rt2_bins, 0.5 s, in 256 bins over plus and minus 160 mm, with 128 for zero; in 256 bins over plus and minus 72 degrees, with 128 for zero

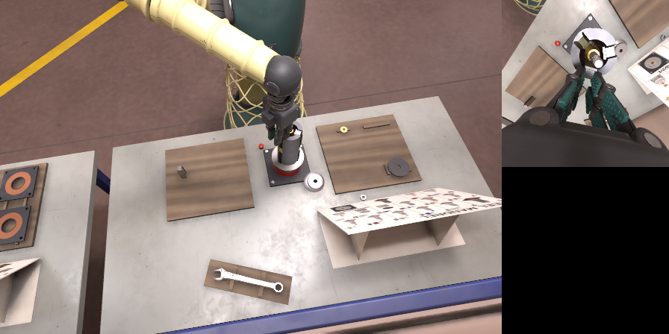R 731 -56 253, 0 -1 -100, 86 51 0, 13. Base. Camera 1200 -154 993, -46 1 -89, 13 99 -6

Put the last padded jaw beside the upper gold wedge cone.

0 128 126 135 128 128 128 190 128 128 128
